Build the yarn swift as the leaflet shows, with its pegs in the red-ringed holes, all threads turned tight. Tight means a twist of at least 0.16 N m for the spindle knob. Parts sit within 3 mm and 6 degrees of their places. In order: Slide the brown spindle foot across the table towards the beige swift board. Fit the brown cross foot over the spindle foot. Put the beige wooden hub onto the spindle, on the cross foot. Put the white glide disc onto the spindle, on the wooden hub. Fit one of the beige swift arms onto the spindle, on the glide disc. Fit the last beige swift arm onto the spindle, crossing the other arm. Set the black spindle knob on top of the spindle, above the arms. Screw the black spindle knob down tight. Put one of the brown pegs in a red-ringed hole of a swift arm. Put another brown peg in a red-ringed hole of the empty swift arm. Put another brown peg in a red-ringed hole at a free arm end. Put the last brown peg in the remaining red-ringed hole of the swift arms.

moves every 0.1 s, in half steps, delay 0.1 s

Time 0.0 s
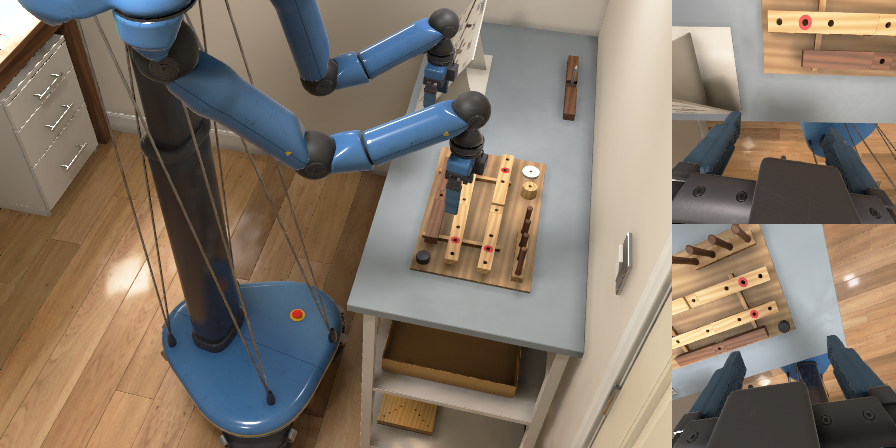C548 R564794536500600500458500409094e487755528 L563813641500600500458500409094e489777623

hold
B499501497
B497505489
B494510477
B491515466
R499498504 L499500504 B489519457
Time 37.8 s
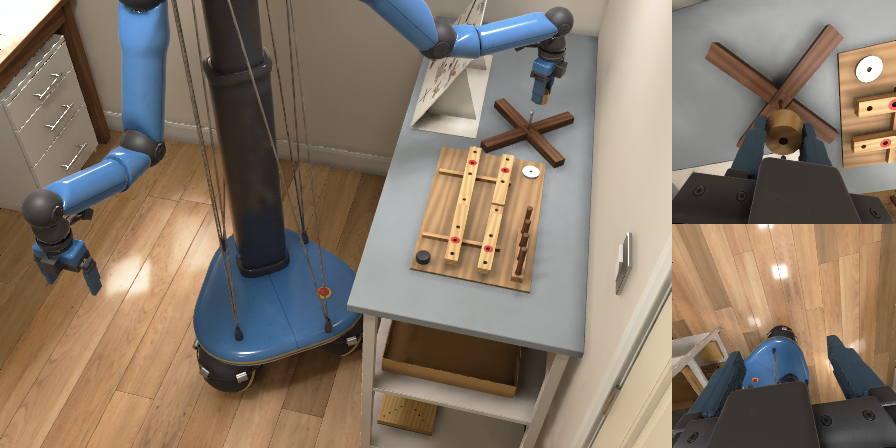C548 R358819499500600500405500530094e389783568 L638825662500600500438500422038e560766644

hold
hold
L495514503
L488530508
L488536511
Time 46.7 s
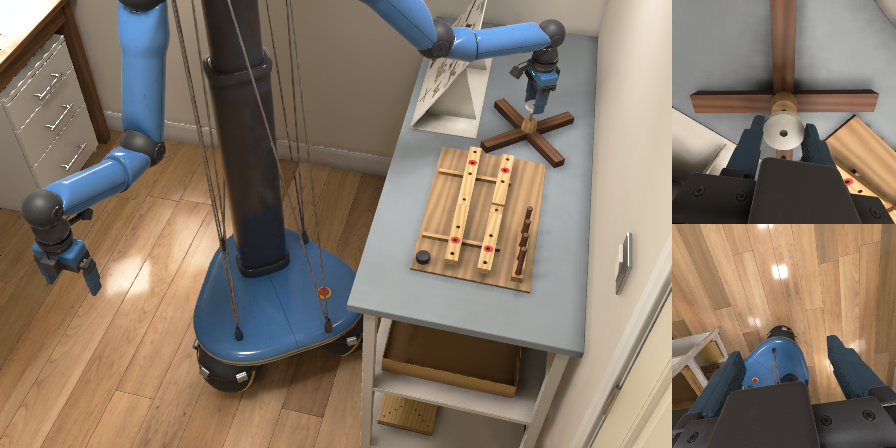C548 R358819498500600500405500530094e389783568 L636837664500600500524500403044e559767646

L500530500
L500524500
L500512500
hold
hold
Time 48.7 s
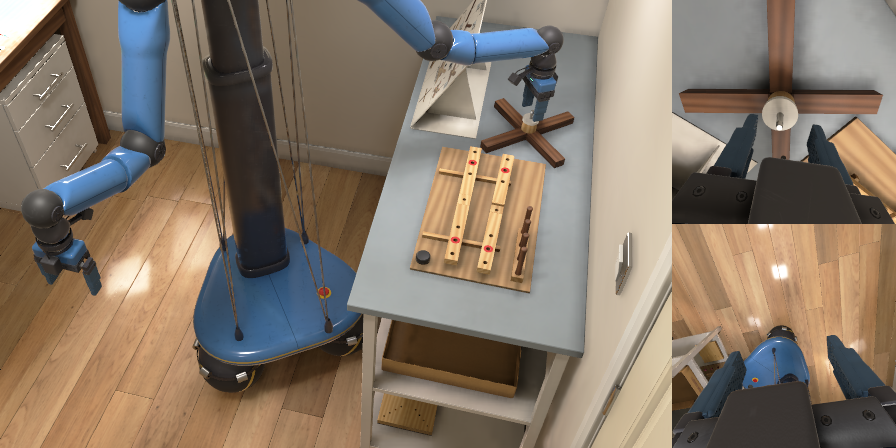C548 R358819499500600500405500530094e389783568 L635837661500600500527500404058e558768645

L464488417501468502500
L460504408500464500500
L460508408500462500500
L458508409498462501500
L459508411498462501500
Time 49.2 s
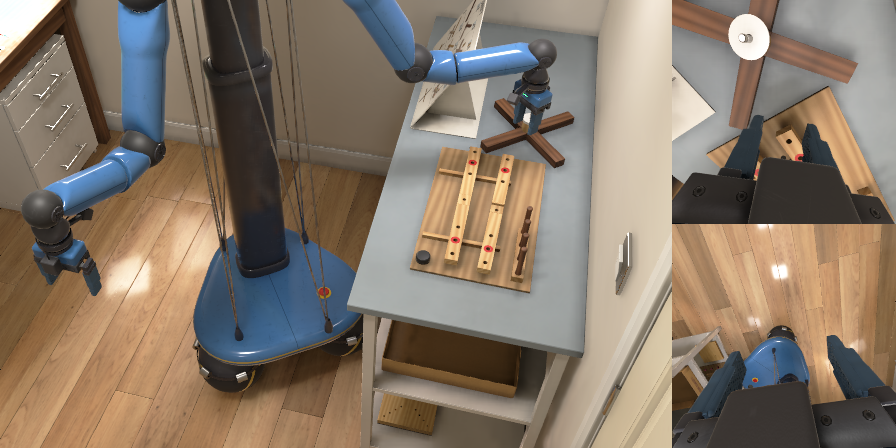C548 R358819498500600500405500530094e389783568 L624835639500600501556500417046e546777635

L461508410498464501500
L460508408500464500500
L460508408500462500500
L461508410498464501500
L461508410498464501500
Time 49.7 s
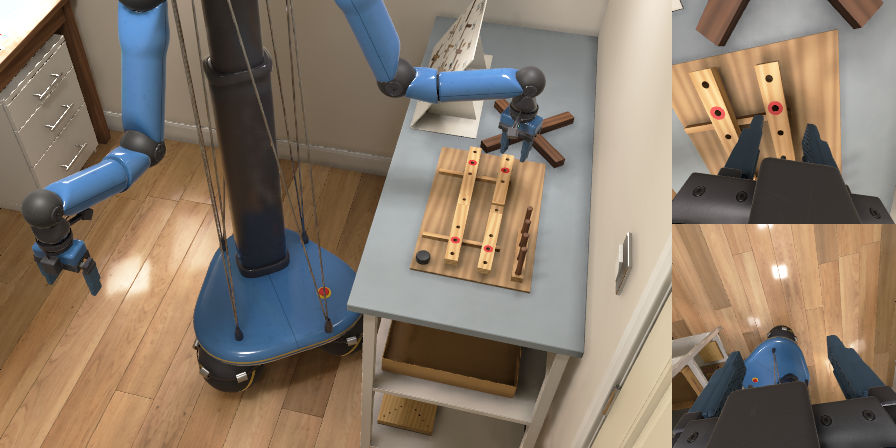C548 R358819498500600500405500530094e389783568 L613837613500600501582500442046e535782627

L460510413500464500500
L463520420500466500500
L470530432498472501500
L482536460498484501500
L494534485497494499500
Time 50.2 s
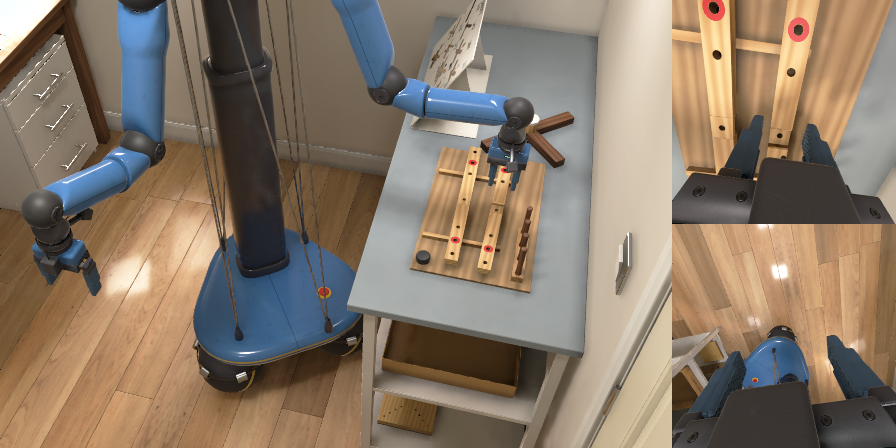C548 R357819498500600500405500530094e389783568 L603843592500600501595501469046e529783621

L499520498
L498506501500500500500
hold
hold
L502510499
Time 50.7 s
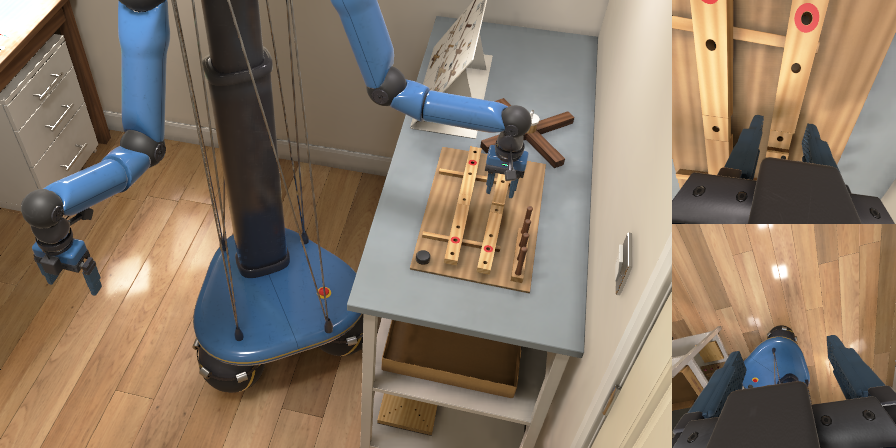C548 R358819499500600500405500530094e389783568 L603846591500600500595500470046e529783621

L502522499
L500530500
L502536499
L502530499
L500520500
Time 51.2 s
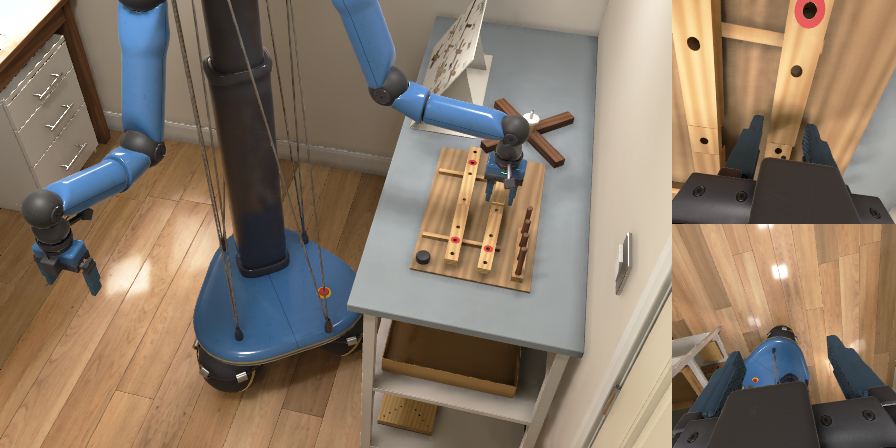C548 R358819499500600500405500530094e389783568 L603854591500600500595500470046e530783621

hold
L500502500
L500500500500500500460
L500500500500500500460
L500498500500500500460
hold
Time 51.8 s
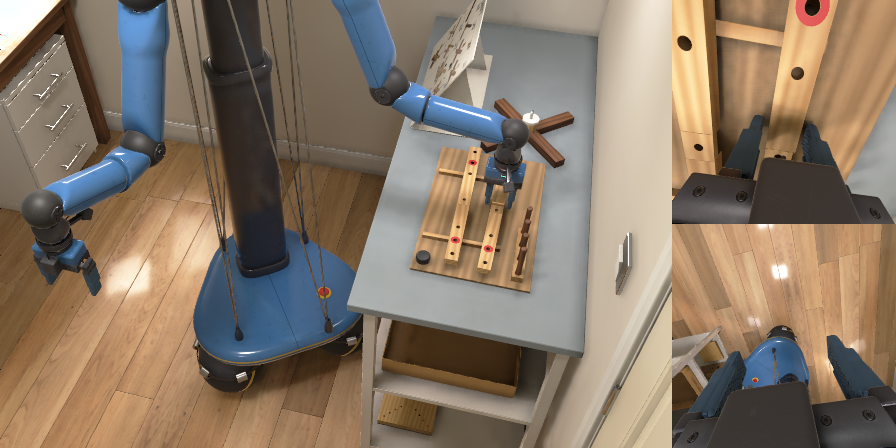C548 R358819498500600500405500530094e389783568 L603856591500600500595500470046e530783620

L500500500500500500461
hold
hold
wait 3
L501482502
L505464509500502500500
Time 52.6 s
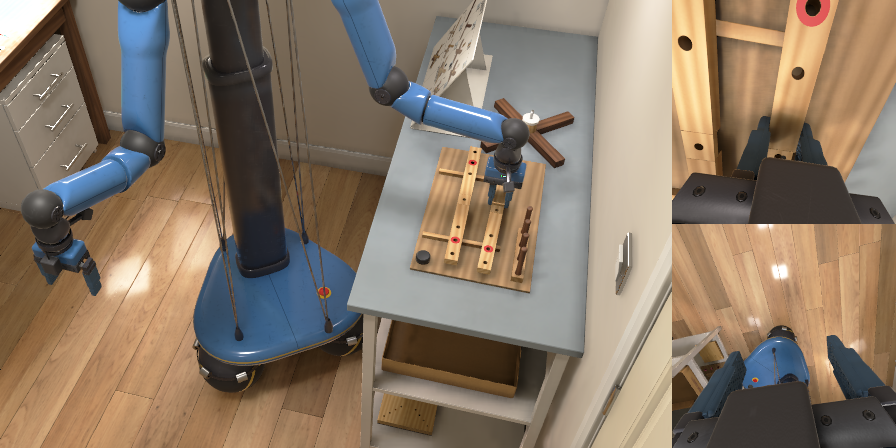C548 R358819499500600500405500530094e389783568 L603855591500600500595500470031e530783620

L515454533500510500500
L527454561498518501500
L535460581498522501500
L540468592500524500500
L544472594502526499500
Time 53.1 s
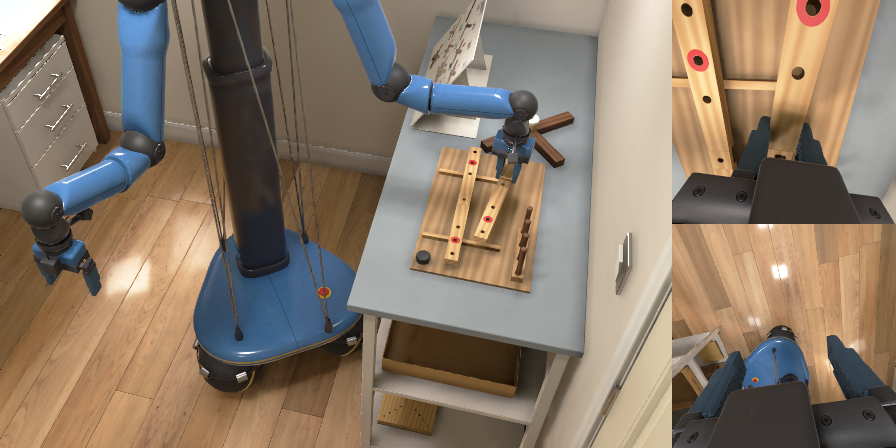C548 R357819498500600500405500530094e389783568 L610844605500600499590500456031e531783624

L543472593502526499500
L541472594500526500500
L541472594500528500500
L543472593502528499500
L542472595503526501500
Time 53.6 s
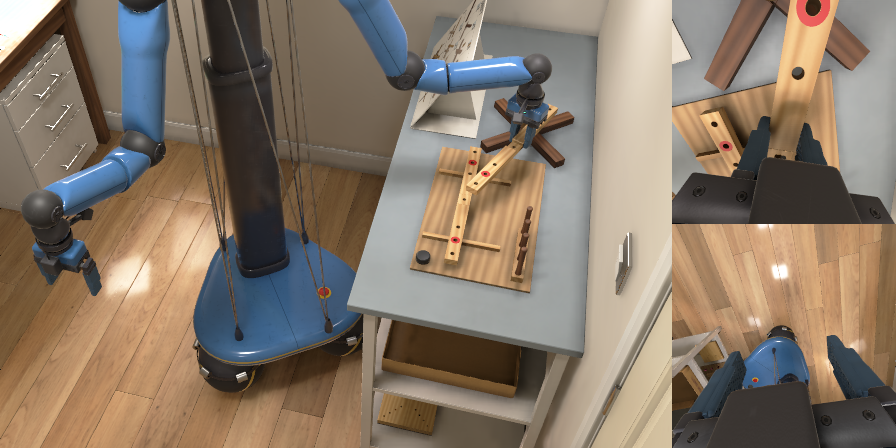C548 R358819498500600500405500530094e389783568 L622837631500600499575500434031e541779631

L542472595500526500500
L543472593500526500500
L543472593500526500500
L540470592500526500500
L538472588502526499500
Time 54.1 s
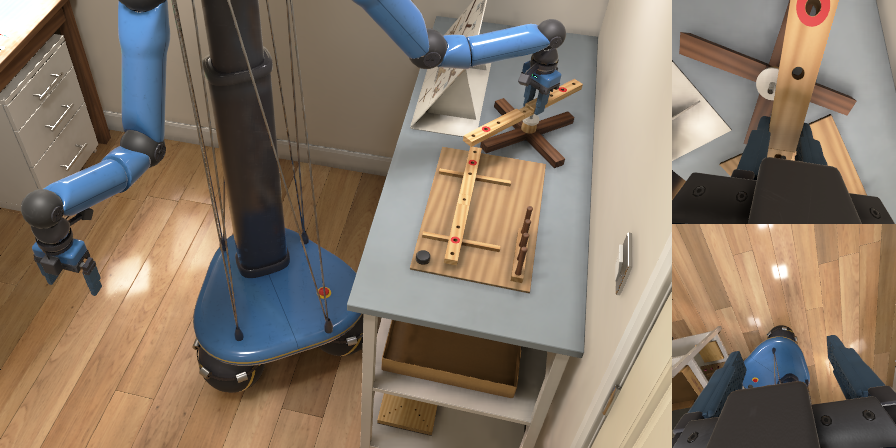C548 R358819499500600500405500530094e389783568 L634829658500600499555500417031e554771641

L537476580502522499500
L524494555500514500500
L513510529500508500500
L505510511
hold
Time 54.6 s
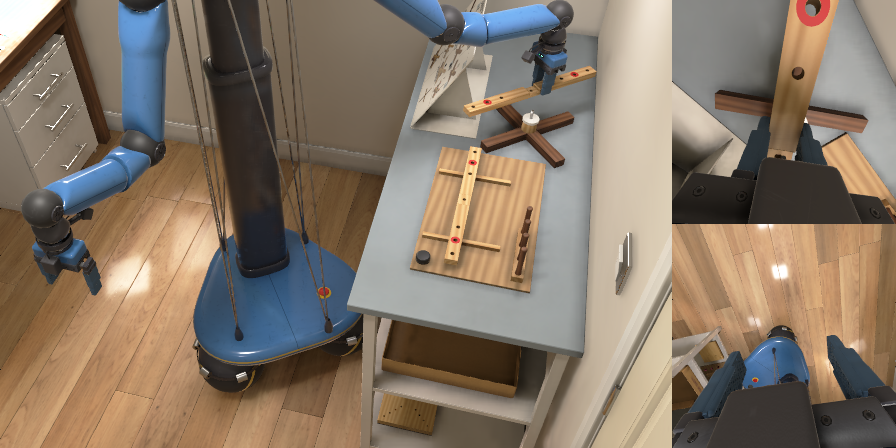C548 R358819499500600500405500530094e389783568 L641828673500600500542500409031e565760651

hold
hold
hold
hold
R500504500 L498502501
R500518500e500518500 L497516499e497518499
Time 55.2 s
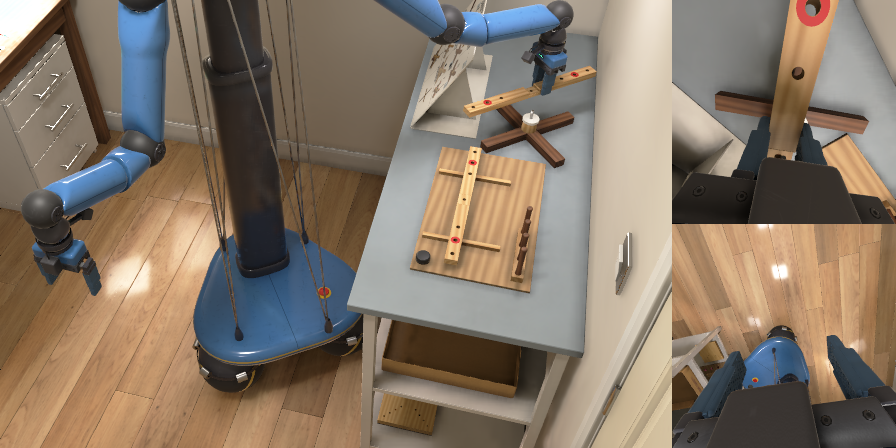C548 R358819499500600500405500530094e389783568 L641828673500600500542500409031e565760651

R500532500e500534500 L499530498e500534500
R500534500e499538498 L499532498e500538500
R499524498e499526498 L500522500e500528500
L500510500
hold
